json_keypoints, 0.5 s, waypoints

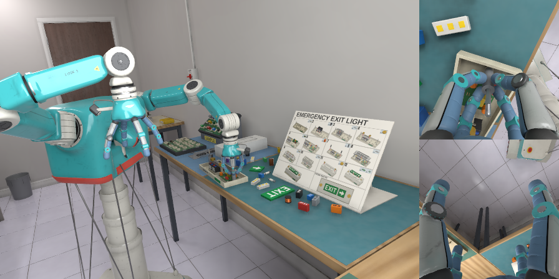R 383 -395 311, 0 1 -100, 64 77 1, 126, tips 0 -73 123, 72 0 123, 0 72 123, -72 0 123. L 545 71 55, -1 1 -100, 18 -98 -1, 16, tips 0 13 123, 14 0 123, 0 -16 123, -15 0 123. Base. Camera 756 -1018 486, -26 94 -25, 97 23 -11
{"right": {"points": [382.5, -395.6, 431.0, 336.5, -451.0, 310.3, 429.3, -338.2, 311.6], "thumb": [0.0, -72.6, 123.2], "index": [72.4, 0.0, 123.3], "middle": [0.0, 72.4, 123.3], "ring": [-72.4, 0.0, 123.3]}, "left": {"points": [545.6, 69.6, 175.0, 548.2, 53.8, 54.8, 541.8, 88.8, 55.3], "thumb": [0.0, 12.9, 122.7], "index": [13.9, 0.0, 123.3], "middle": [0.0, -16.2, 123.0], "ring": [-14.6, 0.0, 123.4]}, "base": [0.0, 0.0, 0.000]}

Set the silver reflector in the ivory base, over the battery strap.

{"right": {"points": [382.2, -395.5, 431.1, 336.3, -450.9, 310.5, 429.1, -338.1, 311.7]}, "left": {"points": [546.2, 69.8, 187.1, 550.0, 47.1, 66.8, 541.1, 95.7, 67.5], "thumb": [0.0, 21.3, 122.7], "index": [22.3, 0.0, 123.3], "middle": [0.0, -21.4, 122.9], "ring": [-22.0, 0.0, 123.4]}, "base": [0.2, 0.0, 0.000]}
